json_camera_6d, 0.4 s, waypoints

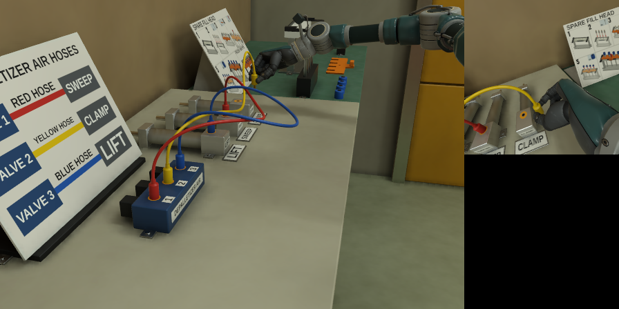R 68 -223 1416, -58 79 -21, -67 -31 67, 5, tips 16 31 124, 16 59 125, 6 45 63, -10 43 56, -22 42 51. Base. Camera 1332, -1 -91 -41
{"arm": {"position": [0.068, -0.223, 1.416], "rotation": [-0.463, -0.532, -0.709, -0.671, -0.312, 0.672], "gripper": 0.005, "thumb": [0.016, 0.031, 0.124], "index": [0.016, 0.059, 0.125], "middle": [0.006, 0.045, 0.063], "ring": [-0.010, 0.043, 0.056], "little": [-0.022, 0.042, 0.051]}, "base": [0.000, 0.000, 0.000]}

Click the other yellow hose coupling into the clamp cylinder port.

{"arm": {"position": [0.049, -0.217, 1.415], "rotation": [-0.424, -0.612, -0.668, -0.653, -0.305, 0.694], "gripper": 0.000, "thumb": [0.017, 0.045, 0.120], "index": [0.018, 0.046, 0.121], "middle": [0.006, 0.045, 0.063], "ring": [-0.010, 0.044, 0.055], "little": [-0.021, 0.042, 0.051]}, "base": [0.000, 0.000, 0.000]}
